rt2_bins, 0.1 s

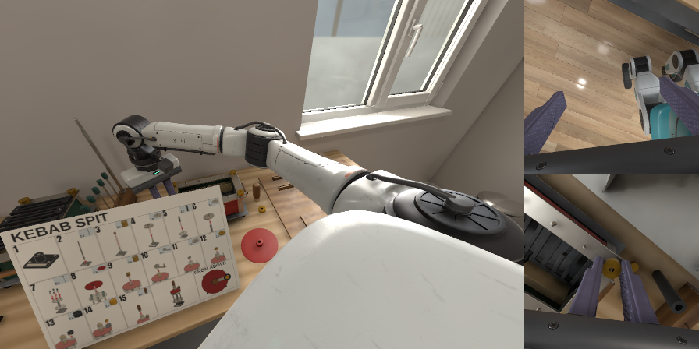R 588 -187 134, 0 0 -100, 5 100 0, 23. L 248 279 365, 0 0 -100, 0 -100 0, 128. Base. Head -52 38. Camera 123 -68 560, 49 -62 -61, -79 -61 0

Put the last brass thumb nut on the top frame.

0 128 128 126 128 128 128 255 128 128 128 128 128 128 0 128 128 128 128 128
